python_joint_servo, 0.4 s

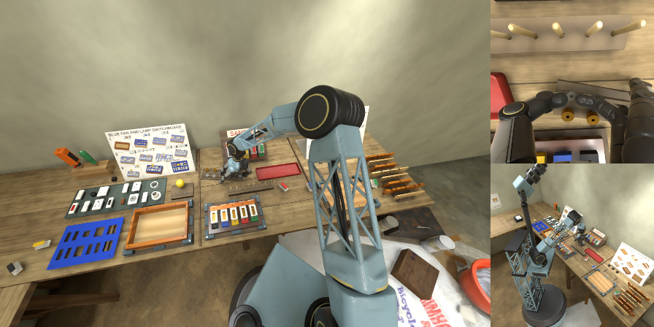R joints -38 53 28 96 -34 39 -48, 429 606 21, -2 2 -100, -66 75 3, 11, tips 0 -19 157, 30 107 171, 0 15 160, -30 106 170. Torso joints 539. Base. Head 35 52. Camera 1 253 863, 50 35 -79, 58 -82 0
arm.servo_j([-0.666, 0.924, 0.488, 1.678, -0.590, 0.678, -0.834])
arm.gripper.move(0.011)
arm.move_thumb(0.000, -0.019, 0.157)
arm.move_index(0.030, 0.107, 0.171)
arm.move_middle(0.000, 0.015, 0.160)
arm.move_ring(-0.030, 0.106, 0.170)
torso.move(0.539)
base.move(0.000, 0.000, 0.000)
head.move(0.616, 0.909)

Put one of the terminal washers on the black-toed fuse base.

arm.servo_j([-0.629, 0.864, 0.550, 1.691, -0.556, 0.749, -0.903])
arm.gripper.move(0.000)
arm.move_thumb(0.000, -0.017, 0.156)
arm.move_index(0.030, 0.099, 0.174)
arm.move_middle(0.000, 0.010, 0.157)
arm.move_ring(-0.030, 0.099, 0.175)
head.move(0.613, 0.909)
